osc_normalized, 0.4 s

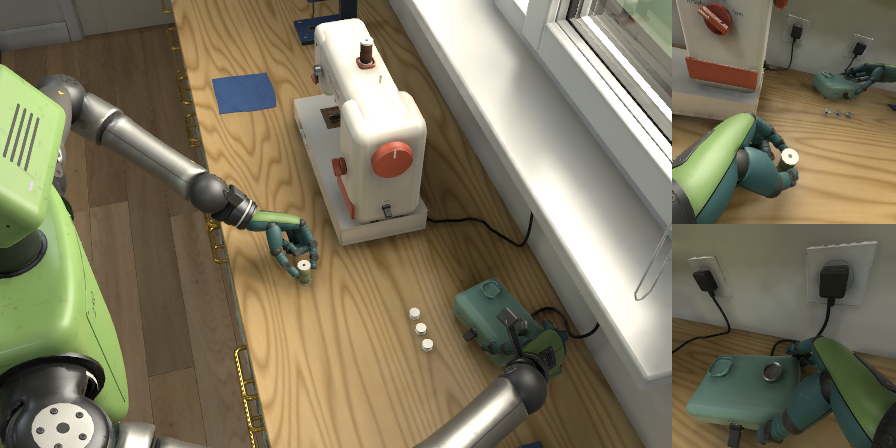R 757 -103 45, 0 69 -72, 100 0 0, 96, tips 15 -12 123, 22 108 123, 4 106 124, -13 104 121, -28 101 104. L 458 181 41, 14 -75 -65, -98 -18 0, 11, tips 15 -29 124, 16 -67 125, 6 -44 74, -10 -40 66, -22 -39 60. Camera 210 -652 1144, 23 62 -75, 94 -35 0

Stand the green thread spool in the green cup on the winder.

[0.000, 0.000, 0.000, 0.000, 0.000, 0.000, -0.82, 0.000, 0.000, 0.000, 0.000, 0.000, 0.000, 0.000, 0.000, 0.000, 0.000, 0.000, 0.000, 0.000, 0.000, 0.000, 0.000, 0.000, 0.000, 0.000, 0.000, 0.000, 1.00, 0.001, -0.032, -0.010, 0.000, 0.030, -0.010, 0.000, 0.000, -0.014, 0.001, 0.000, -0.009, 0.002, 0.000, -0.009]
